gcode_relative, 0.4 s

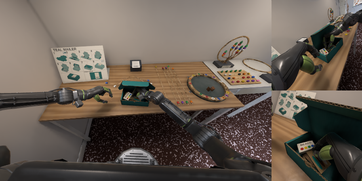R 521 34 846, 9 54 -84, 92 29 28, 0, tips 15 41 124, 24 50 125, 6 49 124, -9 40 61, -21 40 55. L 431 196 929, 8 -47 -88, -78 52 -35, 31, tips 15 -24 124, 23 -70 125, 7 -70 126, -10 -40 67, -22 -39 59. Base. Head 2 50. Camera 99 4 1416, 64 2 -77, 4 -100 0

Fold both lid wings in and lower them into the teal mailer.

T1 G91 G1 X0.7 Y-14.1 Z0.1
T1 M100 (ring) -0.5 1.0 -0.6
T2 G91 G1 X0.0 Y0.0 Z0.0 A0.0 B0.0 C0.0 S31.0
